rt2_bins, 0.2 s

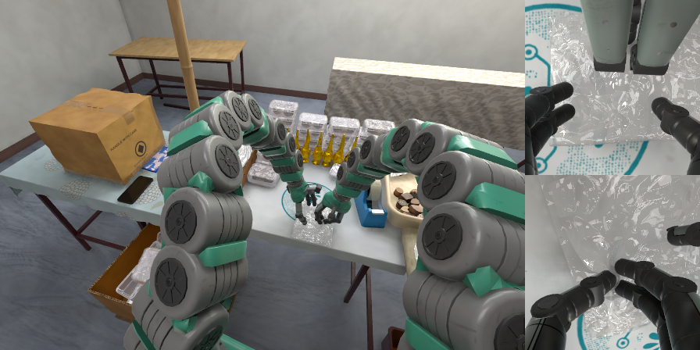R 623 34 20, 0 20 -98, 3 98 20, 0, tips 0 -5 144, 12 10 147, -12 9 147. L 636 101 24, 4 -39 -92, -100 3 -6, 74, tips 0 47 145, 12 -45 147, -12 -44 146. Camera 27 32 748, 68 28 -67, 38 -92 0

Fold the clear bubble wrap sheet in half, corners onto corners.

0 128 128 128 128 128 128 255 128 128 128 128 128 128 128 128 128 128 130 126 128 128 128 104 128 128 128 128 128 128 128 128 128
